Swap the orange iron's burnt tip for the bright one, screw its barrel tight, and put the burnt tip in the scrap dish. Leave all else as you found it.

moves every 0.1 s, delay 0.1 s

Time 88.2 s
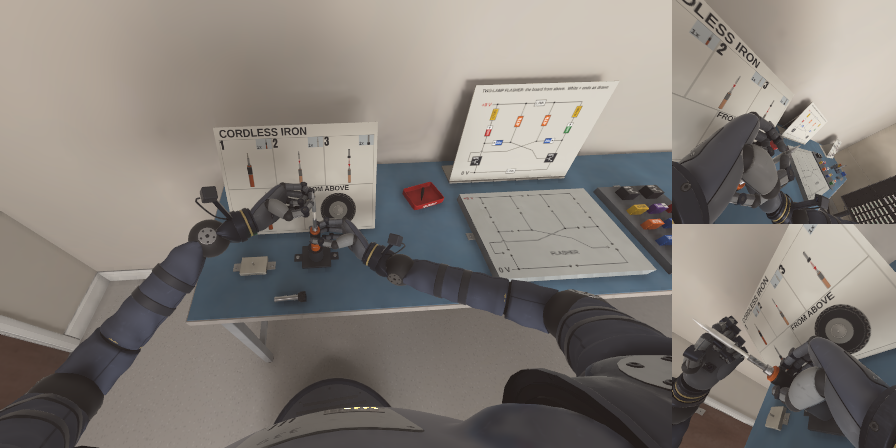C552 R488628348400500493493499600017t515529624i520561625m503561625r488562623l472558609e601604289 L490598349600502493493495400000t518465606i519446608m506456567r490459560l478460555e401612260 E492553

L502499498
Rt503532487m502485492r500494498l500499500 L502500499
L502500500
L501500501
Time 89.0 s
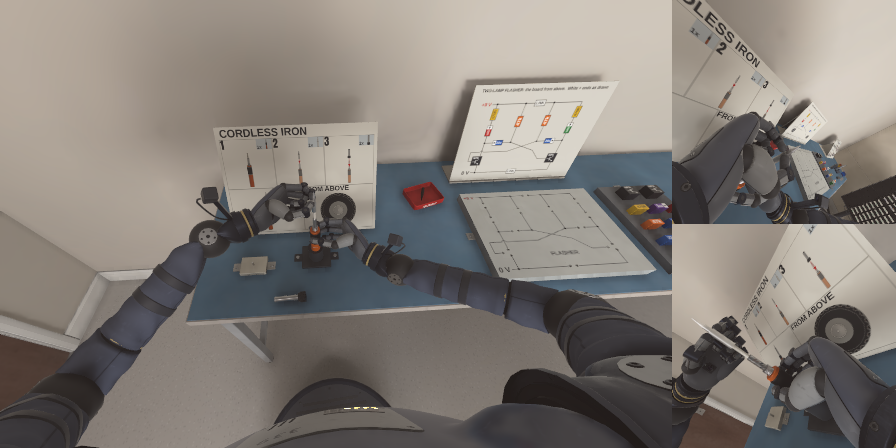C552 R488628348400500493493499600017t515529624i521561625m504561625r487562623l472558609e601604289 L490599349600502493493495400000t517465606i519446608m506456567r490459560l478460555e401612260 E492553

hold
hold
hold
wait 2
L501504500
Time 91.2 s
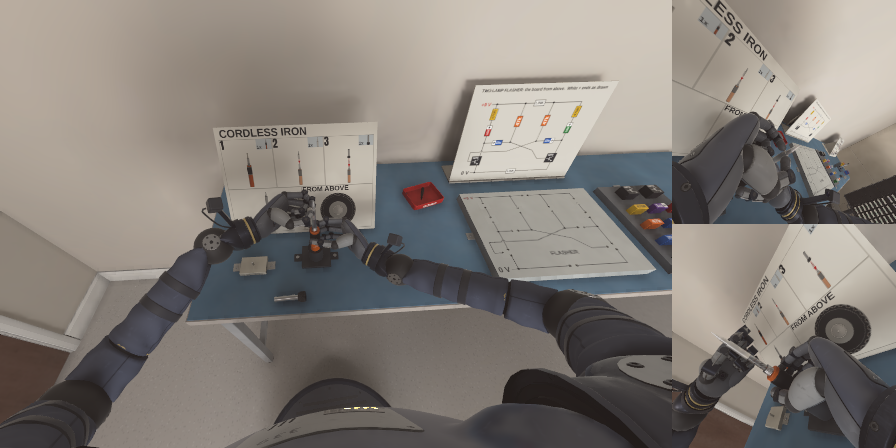C552 R487628349400500493493499600024t515526625i521565625m504565625r487566623l471561609e600604289 L490605349600503493493495400005t518469607i518442608m506456568r490459560l478460555e403614258 E492553

R501500500t500484500i500518500m500517500r500518499l499521501 L486499501t500506500m500500502r500502503l501502503
R508498501m500513500r500513500l500517500 L474500501i499495499m500501505r500501503l501501503
R516495501m500507500l501509499 L464501500501498499500
R526492498500500496500 L457502497502496499500r500500502
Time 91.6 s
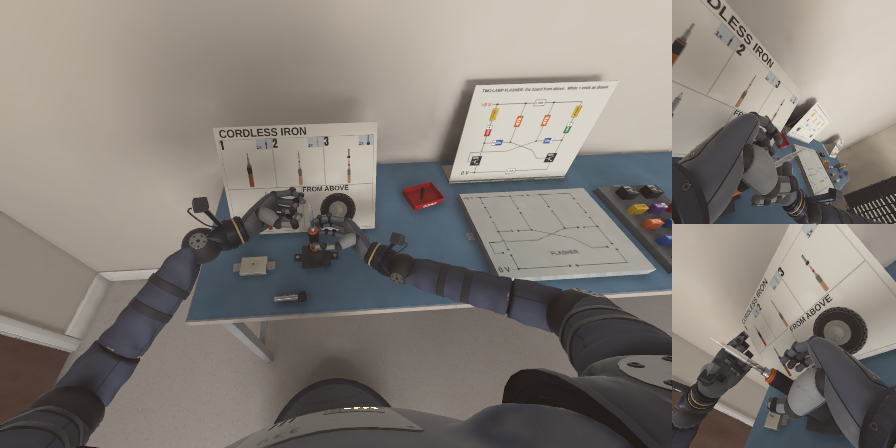C552 R491627349400500493493499600059t515510625i521583625m504583625r487585622l472585610e603602289 L480605349600502495495496400017t518476607i517431608m506457573r490460564l479461558e401614254 E492553

R532490493501500492500 L455503493502494499500t499500500r500500502l500500501
R526492488501500488500 L457503492502493499500l500500501
R514494483501500485500 L462503493502494499500
R508494482501500484500 L472503496502496499500
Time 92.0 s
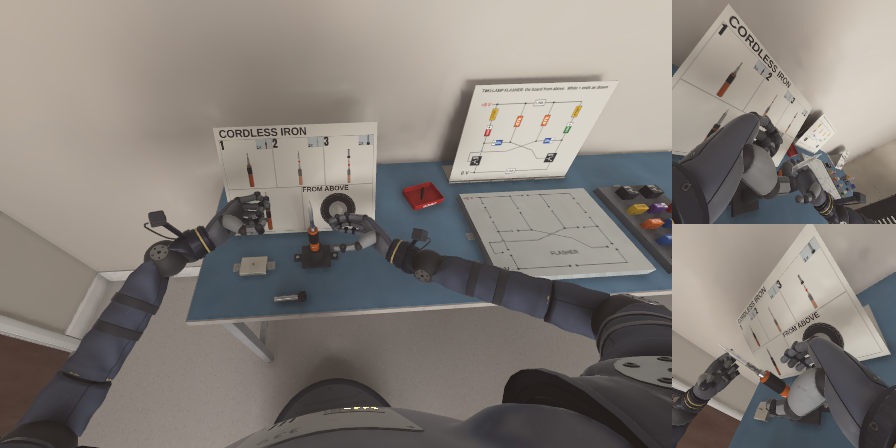C552 R501625345402517493493499600060t515509625i521584625m504584625r487585622l473587609e613598280 L461606347600501504504499400017t517476607i517431607m506457574r490460566l478461559e397614243 E492553

R508495483501499484500 L481502497501497499500
R510496483501500483500 L490501498
R510496483501500483500
R510496483501501482500
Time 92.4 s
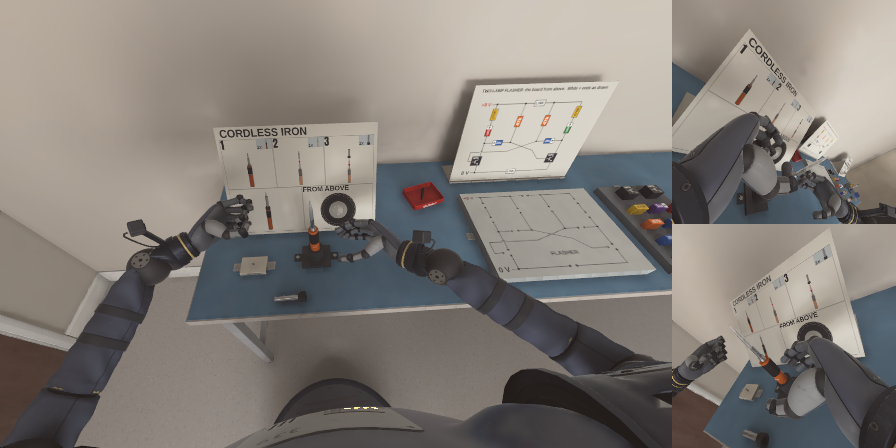C552 R505624338408539493493500600060t515509625i521584625m504584625r487585622l473587609e612606265 L456607346600500507507499400017t517476607i517431607m506457574r490460566l478461559e397614240 E492553

R509495483502500482500
R508495483501500483500
R508496483501500484500
R506497487501500487500
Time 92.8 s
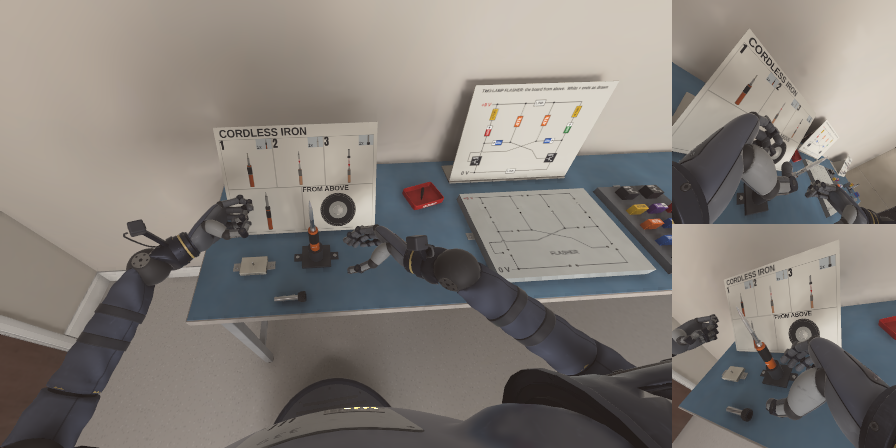C552 R510623330421561495493500600060t515509625i521584625m504584625r487585622l473587609e611607258 L456607346600500507507499400017t517476607i517431607m506457574r490460566l478461559e397614240 E492553

R504498491501500490500
R502499495500500495500
hold
hold
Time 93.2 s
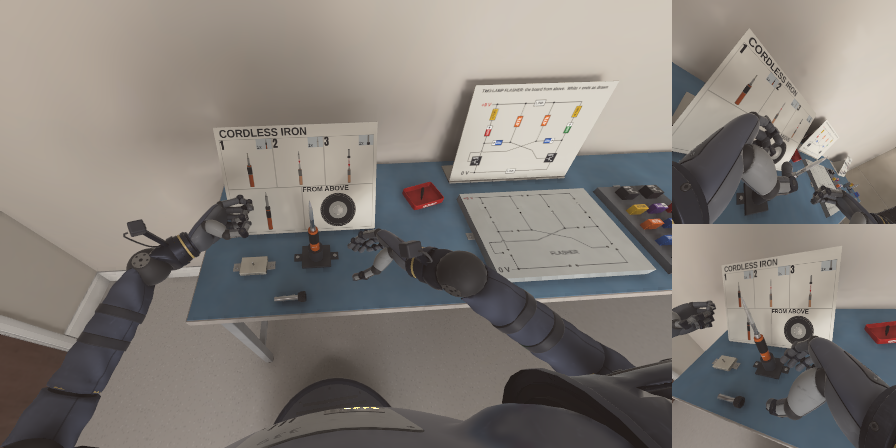C552 R512622327429570495493500600060t515509625i521584625m504584625r487585622l473587609e612607258 L456607346600500507507499400017t517476607i517431607m506457574r490460566l478461559e397614240 E492553

hold
Lt501501502i500498504m500500502
Lt501508510i499489512m499499515r500501506l501500502
Lt501521517i501476517m498481539r499497529l502503517
Lt500530514i502469512m498450547r497469552l498485542
Lt498528506i504479505m499441534r498436548l493452546
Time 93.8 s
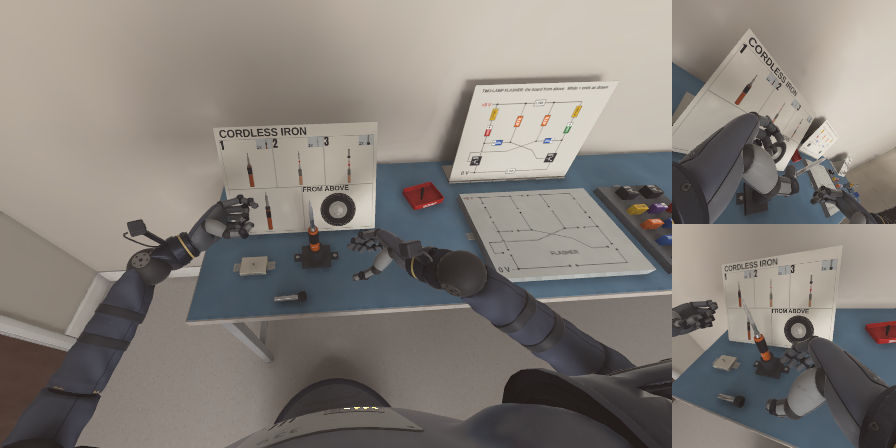C552 R512622327429570495493500600060t515509625i521584625m504584625r487585622l473587609e612607258 L456607346600500507507499400042t518489620i516412623m505450601r489462583l480464569e397614240 E492553

Lt498516501i504491501m500460514r498437527l491437527
Li503496499m500480501r500466505
Lt499503500m500491500r500486498l500478494
Ll500490495
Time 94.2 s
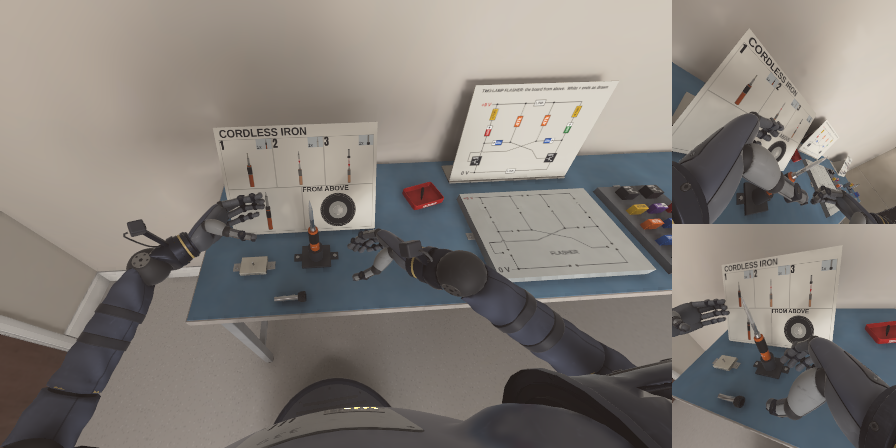C552 R512622327429570495493500600060t515509625i521584625m504584625r487585622l473587609e612607258 L456607346600500507507499400096t516511623i521397625m504400626r487399623l471405607e397614240 E492553

hold
Ri500502500m500499500 Ll500496498
Rt500495501i499508501m500487496r500493498l500498501 Lr500499500
Rt500487500i497515500m501468478r501475488l502481499
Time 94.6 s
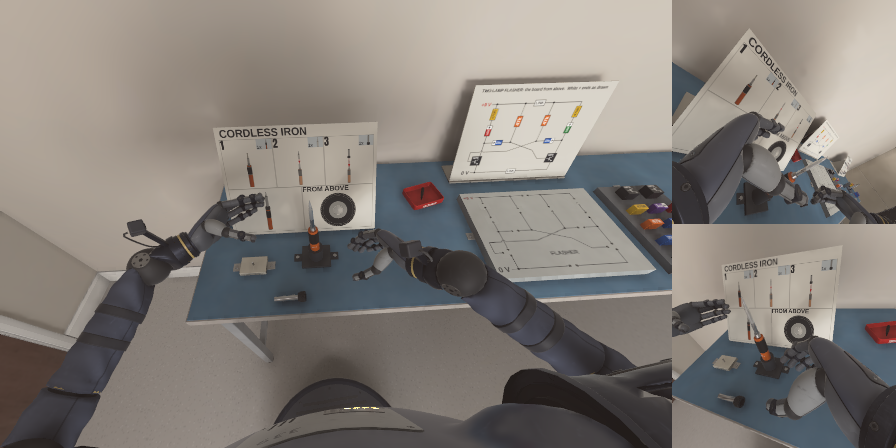C552 R512622327429570495493500600060t515509625i521584625m504584625r487585622l473587609e612607258 L456607346600500507507499400096t515512623i521399626m504394625r487394622l472396602e397614240 E492553

Rt500482499i495518499m502463460r502458466l506457484
Rt500484498i496514498m502474457r503463452l507454459
Rm502490471r502480461l504472455
Ri499502499m501499488r501496480l500494470
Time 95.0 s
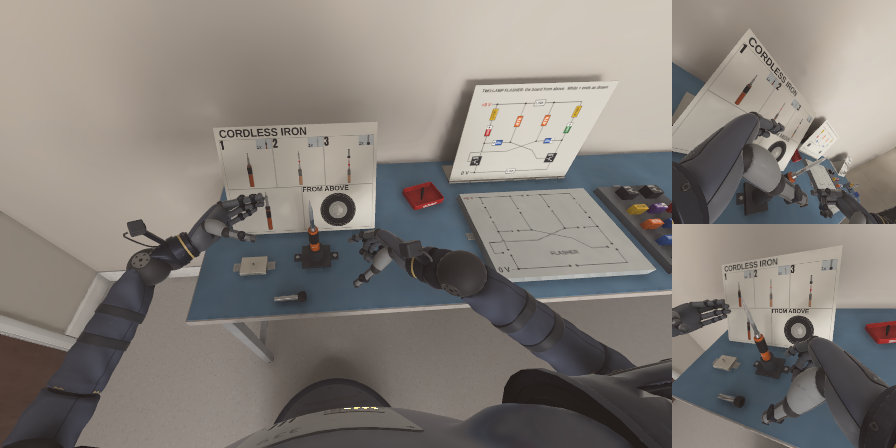C552 R512622327429570495493500600070t515490624i516605624m506544582r489541581l479539583e612607258 L456607346600500507507499400096t515512623i521399626m504393625r487393622l472396602e397614240 E492553

Rm500500495l499503488
Rm500500498r500500498l500501496
Rr500501496l501500496
hold
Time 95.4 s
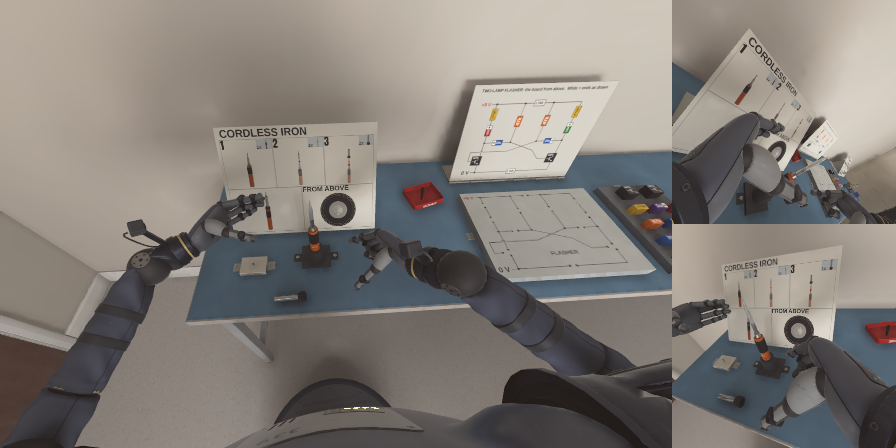C552 R512622327429570495493500600070t515488623i516601625m506544574r490540570l478539562e612607258 L456607346600500507507499400096t515512623i521399626m504393625r487393622l472396602e397614240 E492553

Rr500500498
Rr500500499
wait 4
R497501499500500497500t500503501i500498500 Lt500492502i500501500m500504500r500503500l500502501
R493503497500500494500t500511501i500489500 Lt500483502i500509500m500512500r500512500l500508504
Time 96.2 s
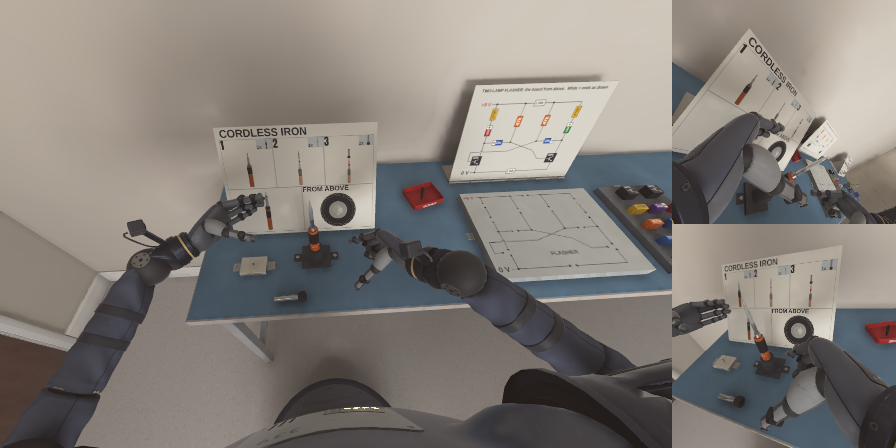C552 R512622327429571495493500600070t515488623i516601625m506544574r490540566l479539559e611608258 L456607346600500507507499400096t515512623i521399626m504394625r487393622l472396602e397614240 E492553

R488505496501500490500t500511501 Lt500484501l500508504
R484506494501500486500t500513500 Lt500488500i500506499m500511500r500511500
R481507493501500483500t500511500i500492499 Lt500491500i500507499m500512500r500512500l500505503
R480508493501500482500t500513500i500488500 Lt500487500i500510500m500512500r500512500l500512503
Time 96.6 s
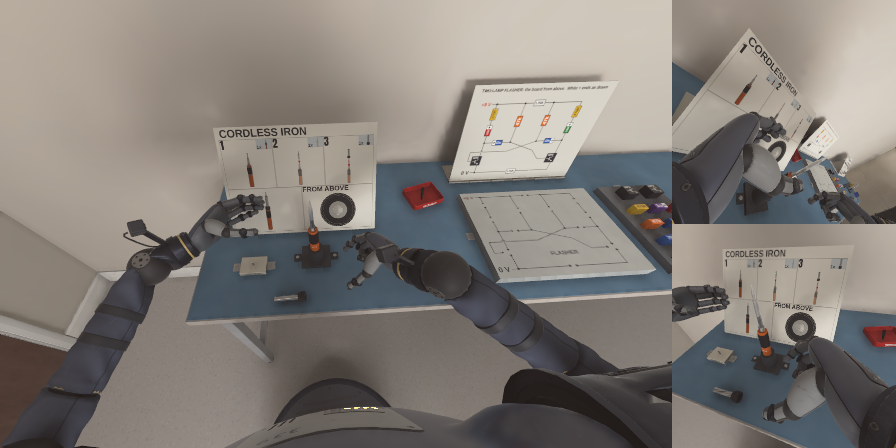C552 R507625325440580496493500600052t515500624i516590625m506544574r490540566l479539559e604613262 L456607346600500507507499400074t515495625i521408626m504405625r487405622l472404606e397614240 E492553

R479509494501500482500t500513500i500487500 Lt500493500i500510500m500512500r500512500l500512503
R479509494501500482500t500511500i500495500 Li500510500m500510500r500510500l500512501
R479509493501500482500t500503500i500496500 Lt500498500i500504500m500505500r500505500l500506499
R479509493501500482500t500502500 Li500505500m500504500r500504500l500503498
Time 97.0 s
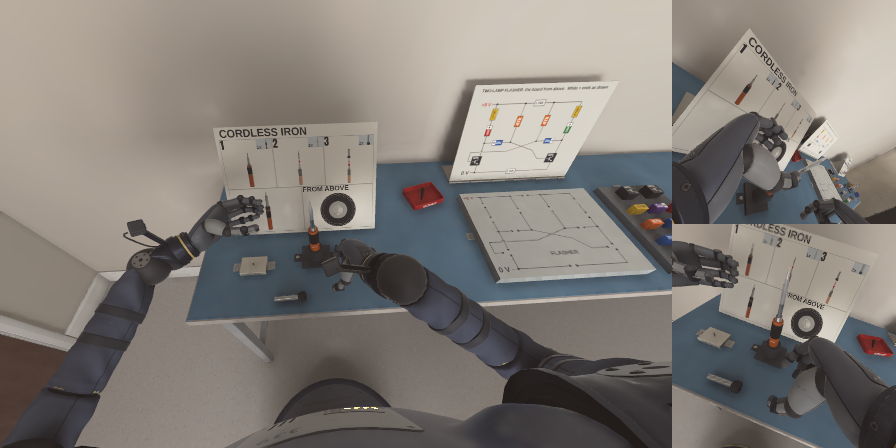C552 R499630322466594498494500600030t515516624i516578625m506544574r490540566l479539559e582622273 L456607346600500507507499400050t515486625i521421626m504421626r487421622l473420611e397614240 E492553

R480510494501500483500t500502500 Lt500497500l500499499
R481510495501500483500t500507499i500493499m500500499r500500499 Lt500499500r500501500l500500499
R483511496501501482500t500502500i499500500m500499500 Lt500494499i500504499m500502499
R483512498501501482500 Lt500499500i500500499m499500500
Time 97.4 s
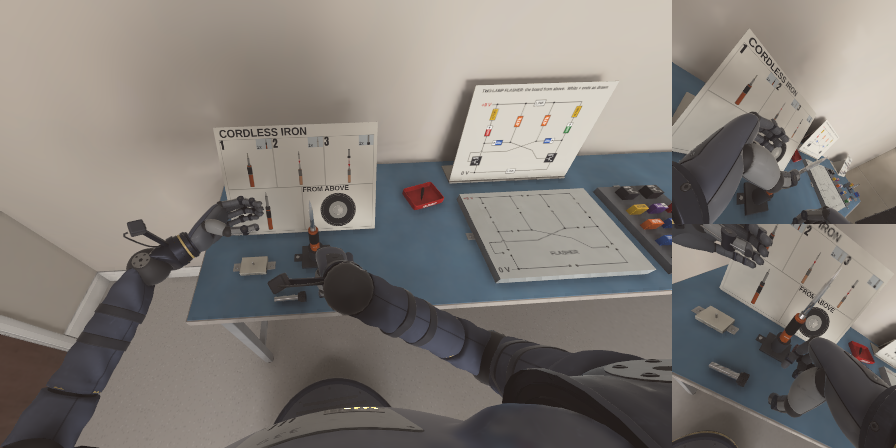C552 R492634320489599499494500600026t515518624i516574625m506544574r490540566l479539559e569623279 L456607346600500507507499400045t515484625i521424626m504424626r487423622l473421609e397614240 E492553

R484513499501501482500m500500501e466495515 Li500499500
R484512499501501483500i500501500e467495511 Lm500499500
R485512499501501484500e464501493
R487511499500501485500e463506478
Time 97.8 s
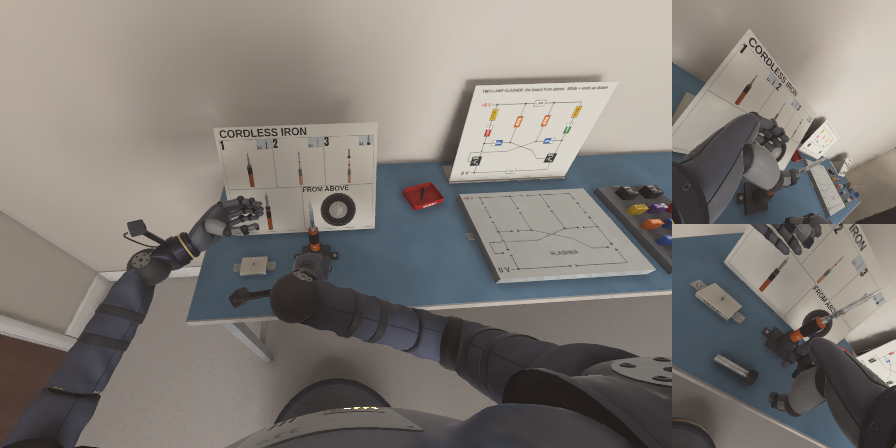C552 R486639319516599501495500600026t515518624i515575625m506543575r490540566l479539559e554622284 L456607346600500507507499400043t515482625i521424625m504424625r487423622l473422609e397614240 E492553

R491508498500500489500e473504480
R494504498500500494500e485501490
R498503500501500497500e492500495
R499502501501500498500
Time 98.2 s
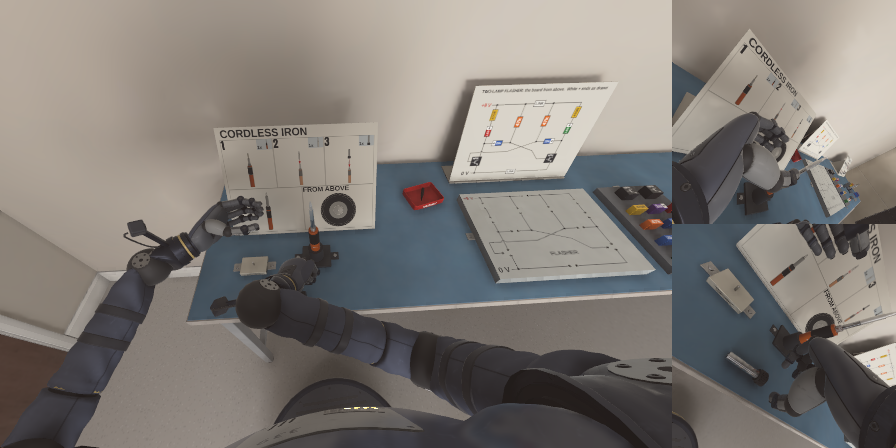C552 R482643319533594501496500600026t515518624i515575625m506544575r490540566l479539559e541624277 L456607346600500507507499400044t515482625i521423626m504424625r487423622l473422609e397614240 E492553

hold
hold
hold
hold
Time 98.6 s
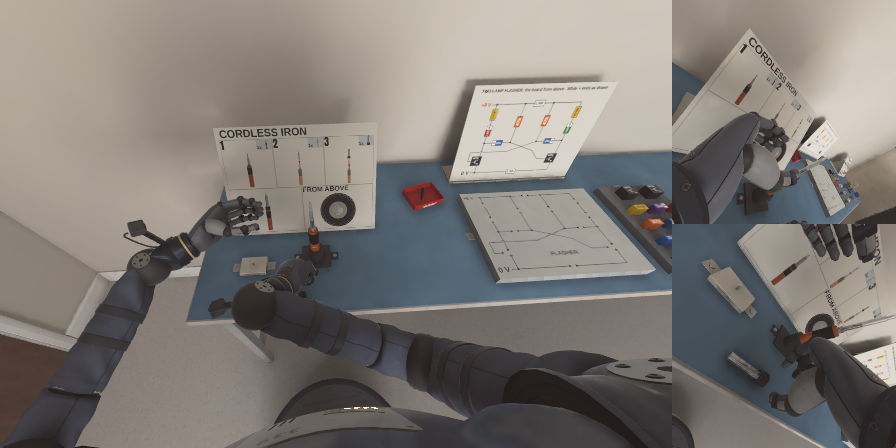C552 R482643319534594502496500600026t515518624i515575625m506544575r490540566l479539559e541624277 L456607346600500507507499400044t515482625i521423626m504424625r487423622l473422609e397614240 E492553

hold
R498505499500499500500t500503500i500497500m500500499
R495510499500498500500t500509499i501491499m500500498r500500499l500501499e501499504
R494514499500498500500t500504500i500497500m500500499r500500501l500501500e503497509
R494516500500498500500t500499500i500501500m500500501l500500501e504497511
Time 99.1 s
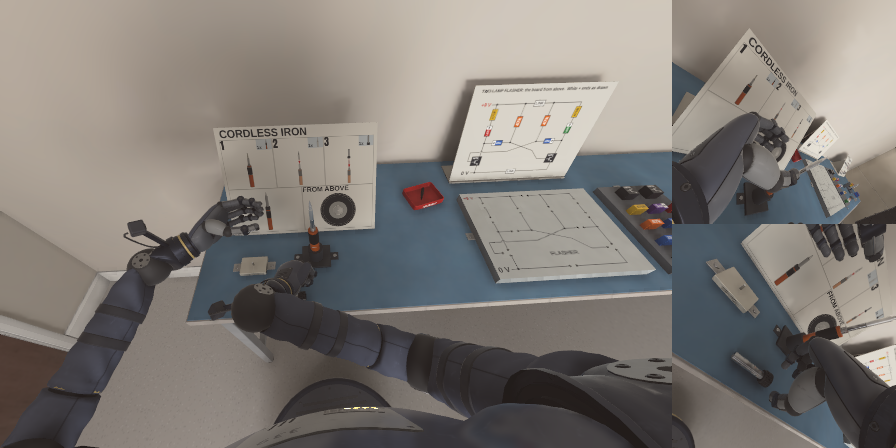C552 R481645318534594502495500600022t515521624i515572625m506544574r490540566l479539559e541624277 L456607346600500507507499400044t515482625i521423626m504424625r487423622l473422609e397614240 E492553

R496514500499498500500r500500501e504497509
R499510500e504498507
R500506500e503498506
R500503500e503498506
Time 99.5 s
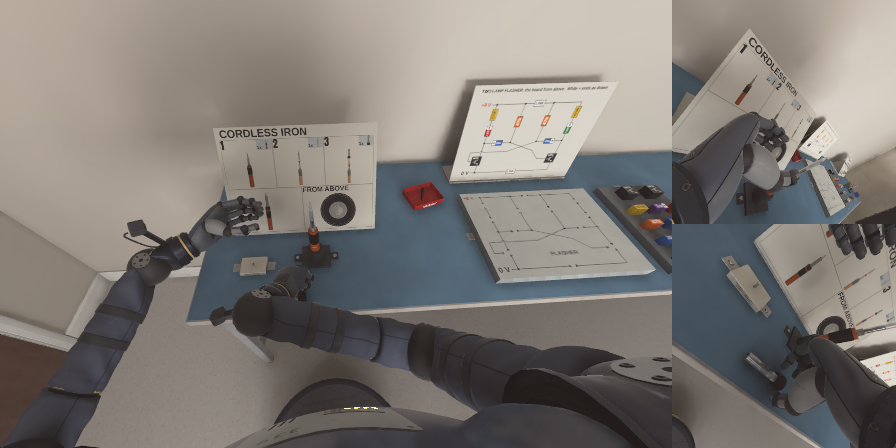C552 R479651318534594502492500600023t515521624i515573625m506543575r490540567l479539560e543622281 L456607346600500507507499400044t515482625i521423626m504424625r487423622l473422609e397614240 E492553

Re502498504
hold
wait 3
Rt500506500i500496500
R501500500e502499505
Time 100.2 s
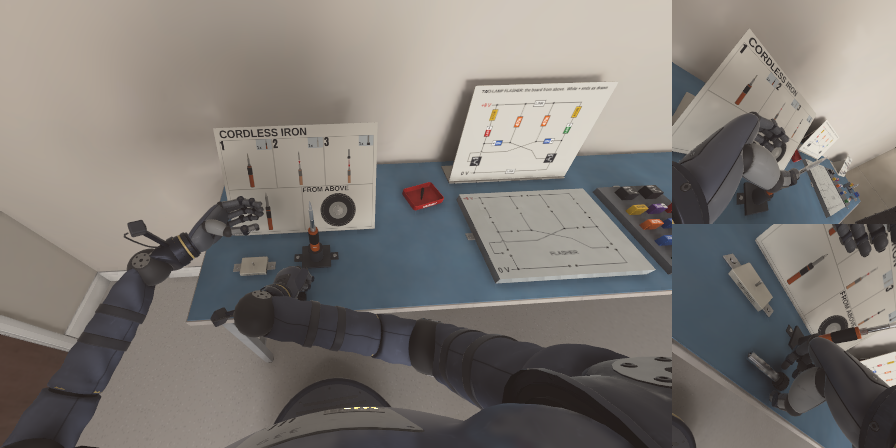C552 R479652318534594502492500600023t515520624i515573625m506543575r490540567l479539560e543622283 L456607346600500507507499400044t515482625i521423626m504424625r487423622l473422609e397614240 E492553

Ri500496500e502498507
Rt500504500i500496500
R500500500t500504500i500496500
Rt500504500i500496500
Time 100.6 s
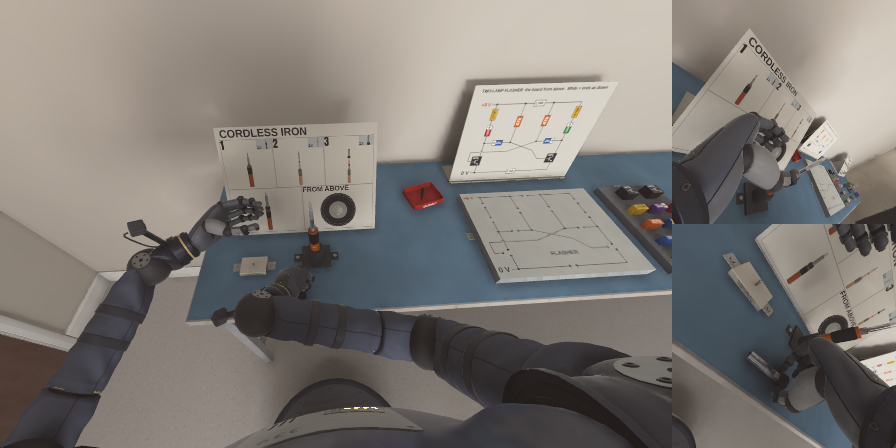C552 R479652318534594502492500600015t515526624i515569625m506543575r490540567l479539560e544621284 L456607346600500507507499400044t515482625i521423626m504424625r487423622l473422609e397614240 E492553

Rt500504500i500495500
Rt500504500
Rt500502499i500497499
Rt501509497i501492497m500500498r500500498l500500498
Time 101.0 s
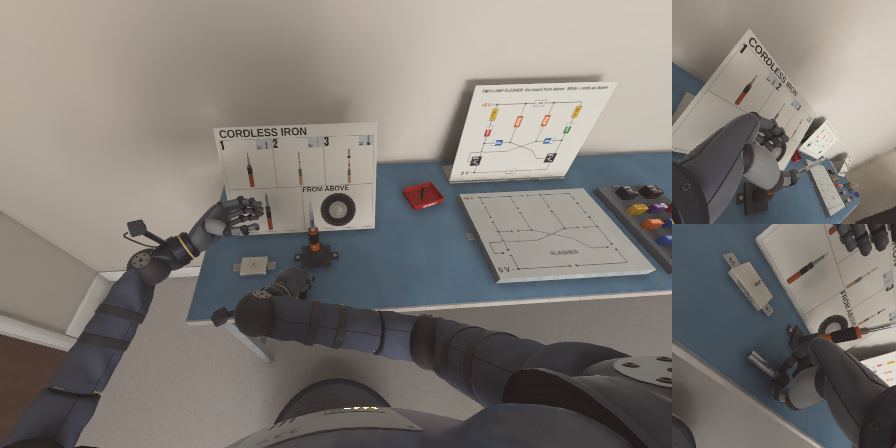C552 R479652318534594502492500600010t515529625i515565626m506543575r490540567l479539560e544621284 L456607346600500507507499400044t515482625i521423626m504424625r487423622l473422609e397614240 E492553

Rt501515495i502486495m500500497r500500497l501500497
Rt501517495i502485495
Rm500500497r500500497l501501497
Rm500500497r500500497
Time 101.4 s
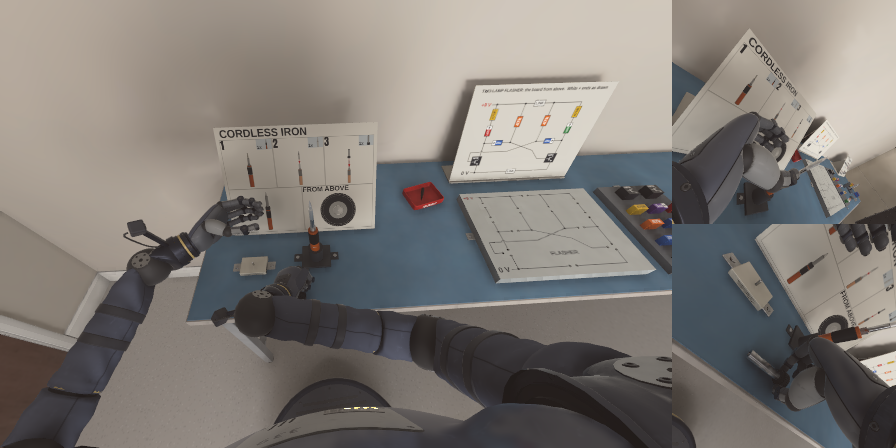C552 R479652318534594502492500600008t515531624i515564625m507544572r490540563l479539557e544621284 L456607346600500507507499400044t515482625i521423626m504424625r487423622l473422609e397614240 E492553

Ri503485495m500500497l501500498
Rm500500497r500500497l500500498
hold
R500496500m500500497r500500497l500500498
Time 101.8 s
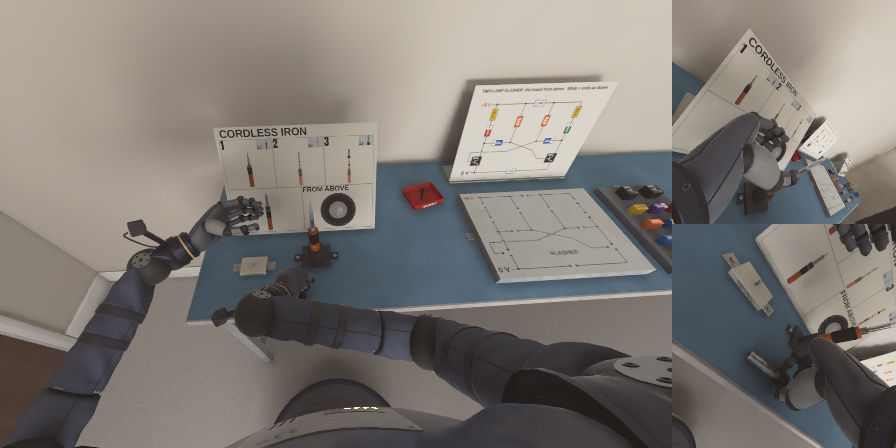C552 R479652318534594502492500600008t515531624i516564625m507544568r490540561l479540554e544621284 L456607346600500507507499400044t515482625i521423626m504424625r487423622l473422609e397614240 E492553

R500490500e499497506
R500484500t502516495m500500497r500501498l500501498e498497506
R501481500500500501500e496502494
R504481501500500504500m500501497r500501498e501506486
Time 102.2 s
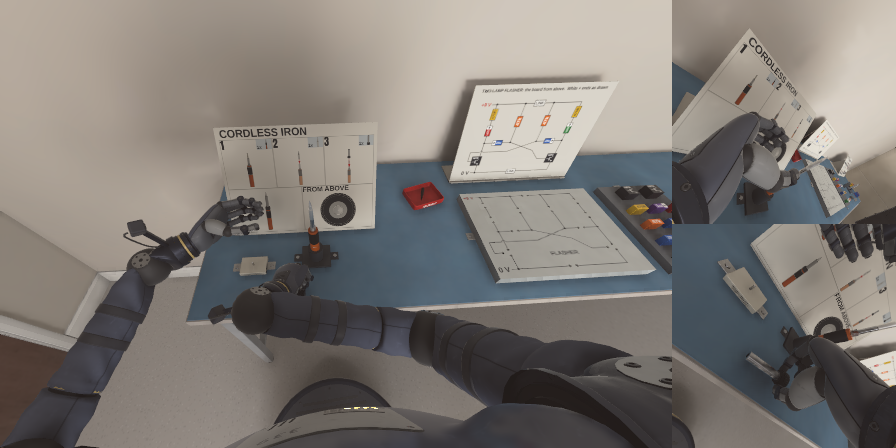C552 R479647319534594502492500600008t515531624i516564625m507544565r490540558l479540552e543620286 L456607346600500507507499400044t515482625i521423626m504424625r487423622l473422609e397614240 E492553

R508483502499499509500e511506490
R512485505498498513500r499501499l500501499
R515486506498498516500
R516486506498499517500
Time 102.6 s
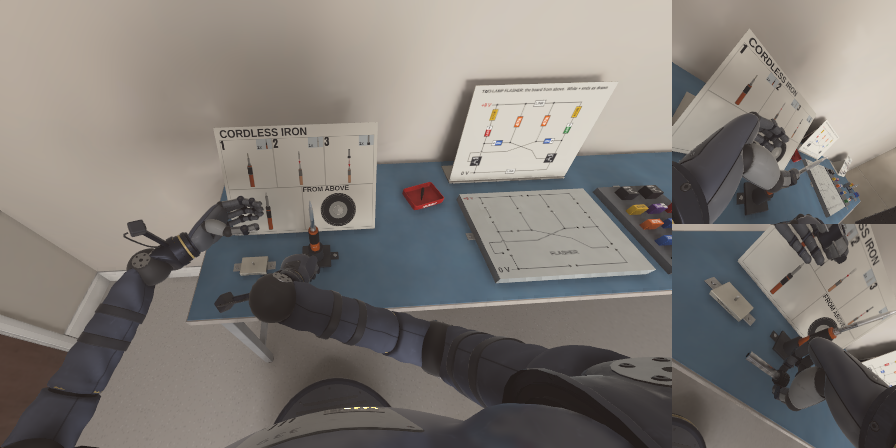C552 R483639320516599501490501600009t515531624i516564625m507545563r490541557l478541551e551623281 L456607346600500507507499400044t515482625i521423626m504424625r487423622l473422609e397614240 E492553

R515486506498499518500r500502499
R515487506498498518500
R516487506498498518500
R516487506498498518500
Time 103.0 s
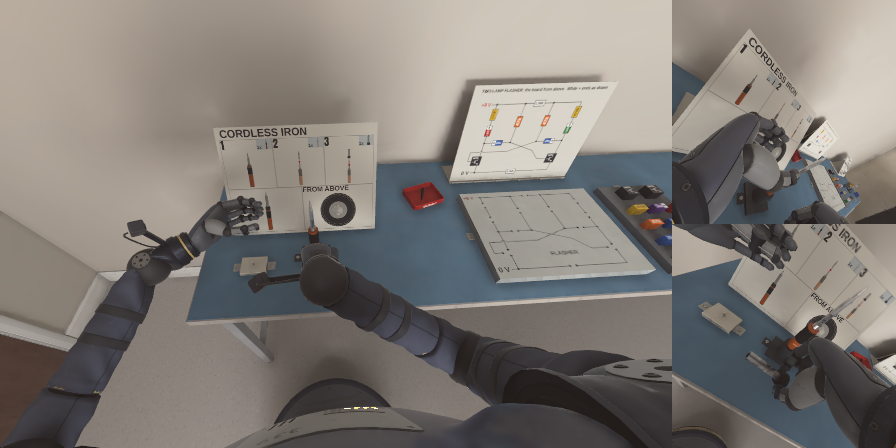C552 R489633323488599497487501599009t515531624i516564625m507545563r490543556l478542551e564625277 L456607346600500507507499400044t515482625i521423626m504424625r487423622l473422609e397614240 E492553

R515487506498498518500e533498489
R514487506498498518500
R512488507498499518500
R509488508497499518500 L502502499500498500500
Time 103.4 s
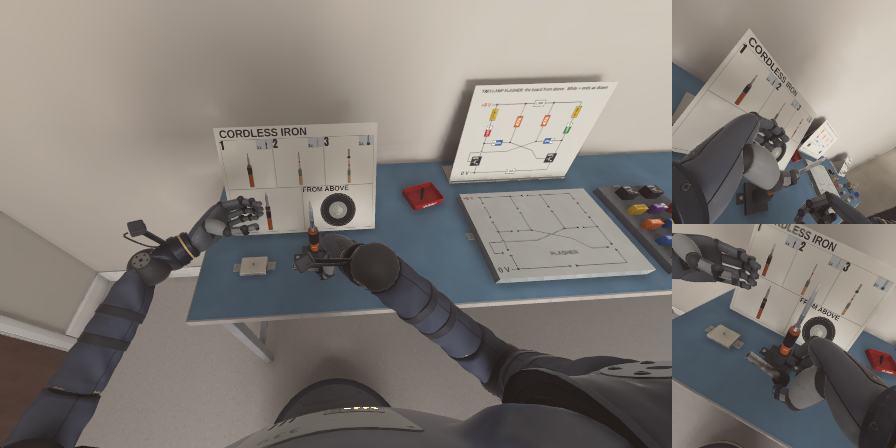C552 R493628325465594494485501599009t515531624i516564625m507545563r490543556l478542551e575624273 L456607346600500507507499400044t515482625i521423626m504424625r487423622l473422609e397614240 E492553

R506488508497498517500 L507504497500495500500
R505489508497498517500t503516495 L513508494500491500500e503503485
R504489508497499518500 L519511491500487500500
R504489508496499518500 L523514489500485500500
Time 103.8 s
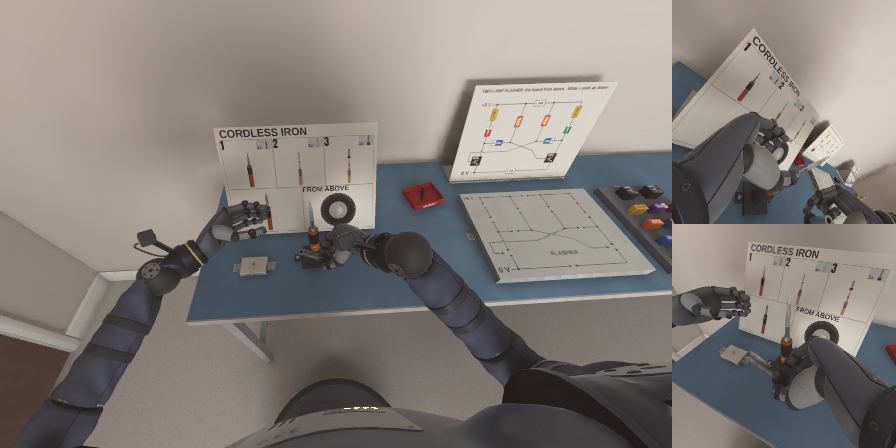C552 R495622328442581489482501598009t515531624i516564625m507545563r490543556l478542551e584623268 L460610345599500517517499401044t515482625i521424626m504424625r487423622l473422609e398615236 E492553

R504489508496498518500 L526515488500483500500
R504489508497498518500 L527518493500485500500
R503489508497499518500 L529523500501491500500
R503490508496499518500 L528524506500495500500
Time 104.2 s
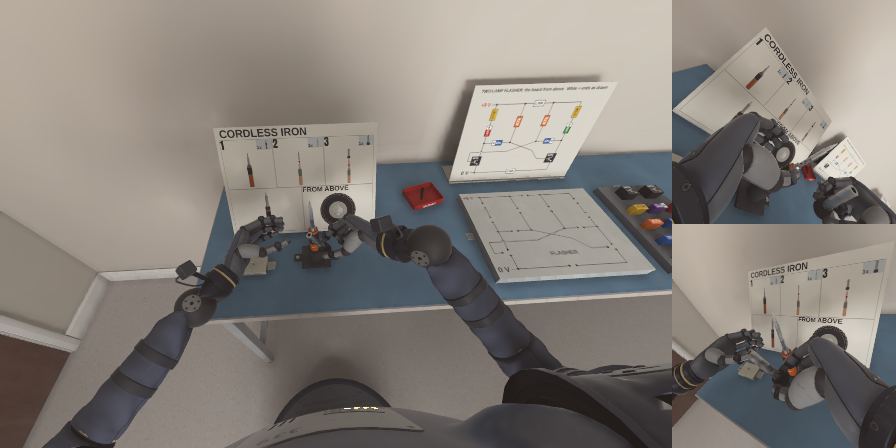C552 R496617332423562483479501598009t516531624i516564625m507545563r490543556l478542551e589621265 L471617342593500538538500407044t515482625i521424626m504424625r487423622l473422609e401617229 E492553

R503490508496499518500 L526521508
R503490508497499517500 L521516509
R503490508497498517500 L519513508
R502492507497499515500 L516509507
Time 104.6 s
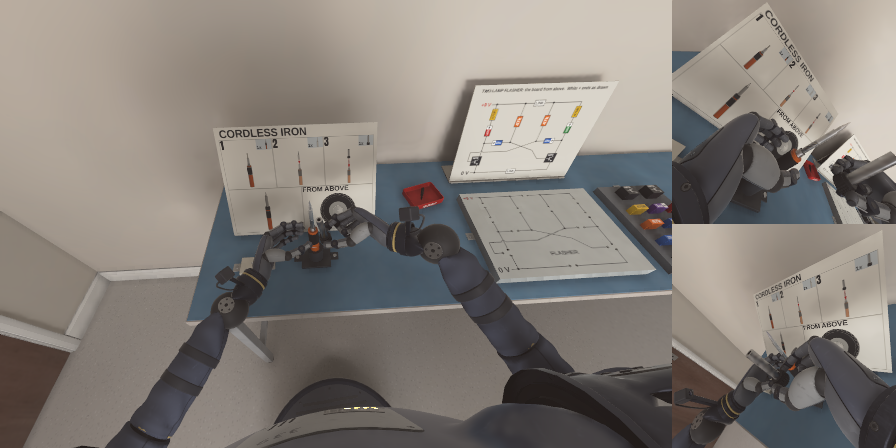C552 R496611335410539479477500597009t516531624i516564625m507545563r490543556l478542551e592620262 L481626345591500541541499409044t515482625i521424626m504424625r487423622l473422609e418625229 E492553

R501495505498500510500 L513507507
R500497502499500506500 L509505505
R500497501 L505502502
R500498500500500501500
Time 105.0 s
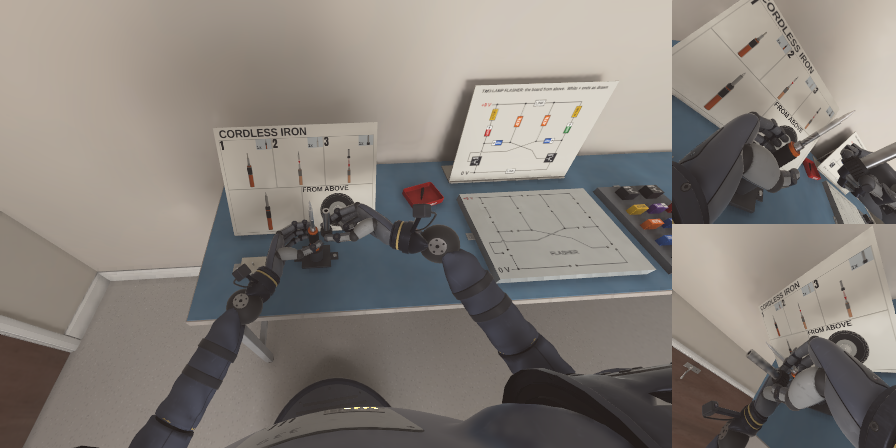C552 R497609337406526477476500597009t516531624i516564625m507545563r490543556l478542551e592620261 L487628348591500540540500409044t515482625i521424626m504424625r487423622l473422609e426627231 E492553

R500499500500500501500
L500500500
hold
hold
hold
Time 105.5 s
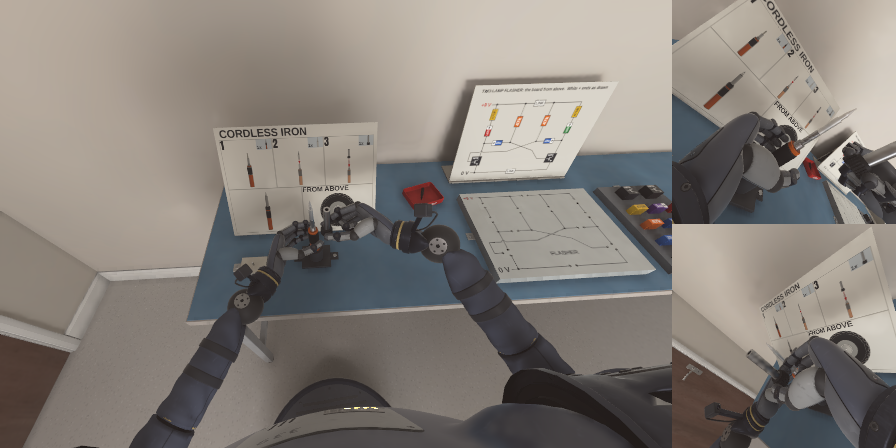C552 R497608337406525477476500597009t516531624i516564625m507545563r490543556l478542551e592620261 L487628348591500541541499409044t515482625i521424626m504424625r487423622l473422609e426627232 E492553

L499500500t500494500i500506500m500505500r500505500l500507501
hold
L499501501r500505500l500506500
Lt500495500i500506500m500505500r500505500l500504500
L500500500t500495500i500506500r500505500l500505500
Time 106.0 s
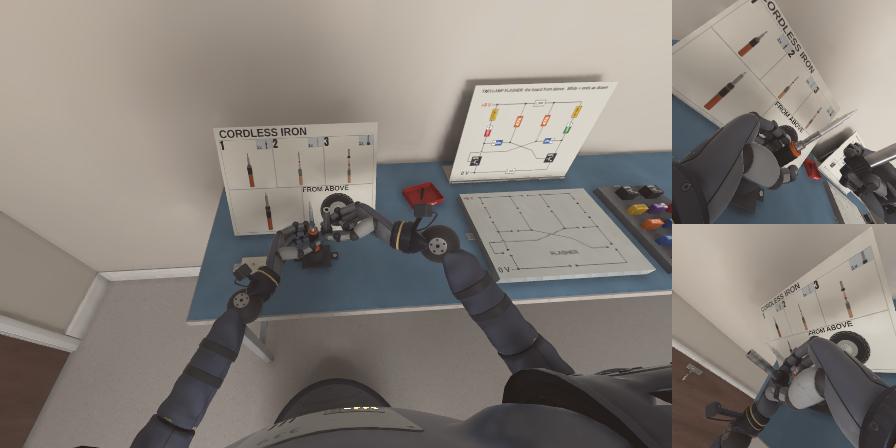C552 R497608337406525477476500597009t516531624i516564625m507545563r490543556l478542551e592620261 L486629348591500541541499409033t515477625i521429626m504428625r487428622l473429609e426627232 E492553

Lt500495500i500506500m500504500r500506500l500505500
Lt500495500i500506500m500505500r500506500l500505500
Lt500495500i500506500r500506500l500505500
Lt500500499i500501499m500505500r500506500l500505500
